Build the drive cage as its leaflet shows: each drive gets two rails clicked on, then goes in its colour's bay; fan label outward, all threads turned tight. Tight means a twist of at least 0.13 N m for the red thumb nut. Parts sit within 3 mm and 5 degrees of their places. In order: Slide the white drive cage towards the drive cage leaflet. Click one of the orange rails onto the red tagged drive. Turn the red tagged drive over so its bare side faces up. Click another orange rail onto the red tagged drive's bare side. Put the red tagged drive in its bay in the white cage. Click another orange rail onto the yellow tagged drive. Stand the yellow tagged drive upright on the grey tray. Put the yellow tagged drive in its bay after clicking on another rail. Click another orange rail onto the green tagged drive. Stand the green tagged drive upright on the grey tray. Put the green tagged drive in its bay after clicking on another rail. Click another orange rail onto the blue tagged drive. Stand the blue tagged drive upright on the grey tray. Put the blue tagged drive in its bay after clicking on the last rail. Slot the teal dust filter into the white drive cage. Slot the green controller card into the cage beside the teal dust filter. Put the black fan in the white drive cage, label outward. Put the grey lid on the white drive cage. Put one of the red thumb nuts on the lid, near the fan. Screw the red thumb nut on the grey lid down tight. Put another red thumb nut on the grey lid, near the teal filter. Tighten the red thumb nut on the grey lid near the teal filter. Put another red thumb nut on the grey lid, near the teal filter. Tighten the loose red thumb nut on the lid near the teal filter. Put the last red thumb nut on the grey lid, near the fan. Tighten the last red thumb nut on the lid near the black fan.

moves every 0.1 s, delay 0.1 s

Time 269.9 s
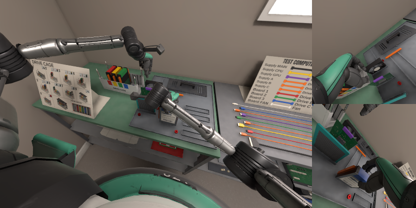C549 R517600333523597496529497596028t515525624i524568626m506568626r490542556l478541551e567581267 L492577374500600500471500404009t515470624i515437625m506456575r490460566l479461559e407524312 E517549

R503482499499499500500t500495500m500505499r500499504l500499503
R503478498498493500500i499501500r500500503l500500506
R503480497498486500500r500500502
R502488498499475499500e523495499
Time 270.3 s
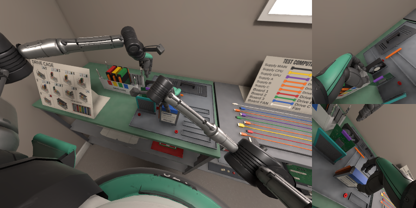C549 R518592332523597496522499598045t515517624i524576626m506577625r490540562l478539557e568580269 L492577374500600500471500404009t515470624i515437625m506456575r490460566l479461559e408524312 E517549

R501496498500467498500r500500502e532495493
R501500497500463498500r500500502
R500500498500462499500r500500502
R500501498500461499500r500500502
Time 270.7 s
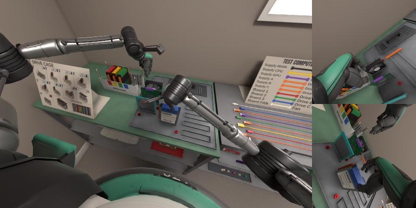C549 R519590332525597507473500596045t515517624i523576626m506577625r490540564l478539559e579578266 L492577374500600500471500404009t515470624i515437625m506456575r490460566l479461559e407524312 E517549

R501501498500461499500
R501500498500462500500
R501500498501462500500
R502501499501462500500
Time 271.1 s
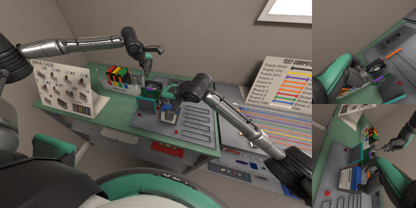C549 R518590332518596521425500566045t515517624i523576626m506577625r490540566l478539559e591574261 L492577374500600500471500404009t515470624i515437625m506456575r490460566l479461559e408524312 E517549

R503501499501462500500
R503500499501462500500
R503501500500461500500
R503501500500461500500
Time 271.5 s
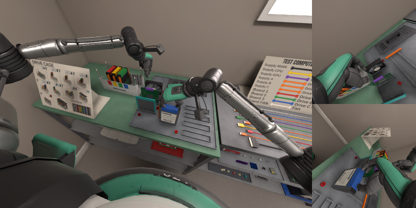C549 R519590332505595530401500515045t515517624i523576626m506577625r490540566l478539559e597570261 L492577374500600500471500404009t515470624i515437625m506456575r490460566l479461559e407524312 E517549

R503501500501462501500
R504501500501462501500
R505501500500462501500
R506501501500462500500
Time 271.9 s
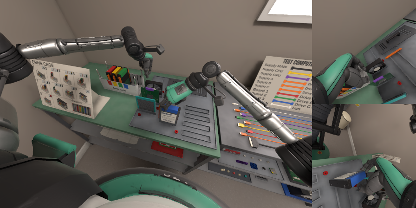C549 R520591331486595529409500458045t515517624i523576626m506577625r490540566l478539559e595566266 L492577374500600500471500404009t515470624i515437625m506456575r490460566l479461559e407524312 E517549

R506501501500462500500
R506501501500462500500
R506501501501463500500
R504501500500470500500e486480518
